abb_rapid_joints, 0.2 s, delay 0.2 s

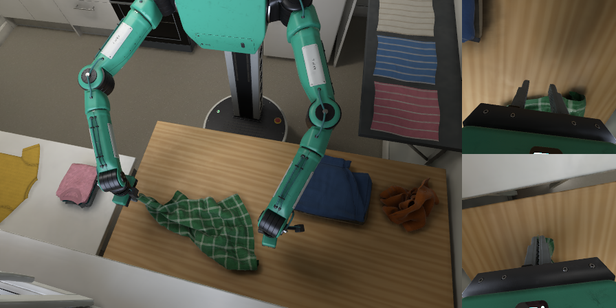R joints 75 26 -94 54 85 -73 -62, 752 -261 859, 1 0 -100, -100 -1 -1, 2. L joints 73 25 -90 43 85 -73 -71, 774 307 851, 1 1 -100, 100 0 1, 38. Torso joints 715. Base. Camera 981 314 1984, -40 -19 -90, -24 97 -9
T_ROB_R: MoveAbsJ [75.1,26.5,-94.4,53.6,85.1,-72.6,-62.2], vmax, fine, tool0;
T_ROB_R: g_MoveTo 2.5;
T_ROB_L: MoveAbsJ [73.3,25.0,-90.5,42.9,84.5,-73.4,-71.1], vmax, fine, tool0;
T_ROB_L: g_MoveTo 38.3;
Set_torso [714.9];
Set_base [0.0,0.0,0.0];

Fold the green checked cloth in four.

T_ROB_R: MoveAbsJ [78.7,28.4,-94.0,57.7,86.0,-76.2,-60.6], vmax, fine, tool0;
T_ROB_R: g_MoveTo 0.0;
T_ROB_L: MoveAbsJ [76.8,27.5,-90.3,48.1,85.0,-77.0,-68.7], vmax, fine, tool0;
Set_torso [669.5];
Set_base [-0.1,-0.1,0.0];
